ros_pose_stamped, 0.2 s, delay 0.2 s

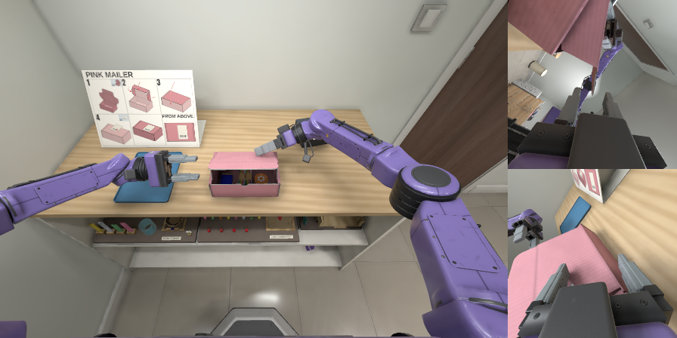R 649 -33 106, -3 87 -50, 77 -30 -56, 93. L 504 171 174, 3 -100 0, 50 1 86, 44. Base. Head 0 50. Camera 127 0 619, 64 0 -77, 0 -100 0
right_pose: {position: {x: 0.6486, y: -0.0326, z: 0.1055}, orientation: {x: -0.780, y: -0.374, z: -0.203, w: 0.459}}
right_gripper: {position: 0.0928}
left_pose: {position: {x: 0.5036, y: 0.1709, z: 0.1741}, orientation: {x: 0.681, y: 0.194, z: -0.175, w: 0.684}}
left_gripper: {position: 0.0436}
base: {forward: 0.0000, left: 0.0000, turn_left: 0.000}
head: {pan: -0.002, tilt: 0.873}

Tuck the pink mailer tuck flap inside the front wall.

right_pose: {position: {x: 0.6486, y: -0.0326, z: 0.1051}, orientation: {x: -0.780, y: -0.375, z: -0.203, w: 0.458}}
left_pose: {position: {x: 0.5051, y: 0.1345, z: 0.1811}, orientation: {x: 0.676, y: 0.213, z: -0.206, w: 0.675}}
